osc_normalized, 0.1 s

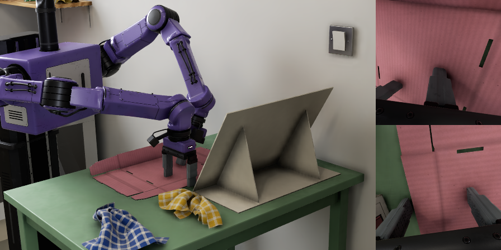R 581 -33 16, -3 1 -100, -97 24 3, 94. L 504 87 15, -13 -41 -90, 30 85 -43, 0. Base. Camera 1570 -1428 685, -54 79 -28, 83 56 -3

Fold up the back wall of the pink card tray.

[-0.009, 0.002, -0.002, 0.000, 0.000, 0.000, -1.00, 0.000, 0.000, 0.000, 0.000, 0.000, 0.000, 1.00, 0.000, 0.000, 0.000]
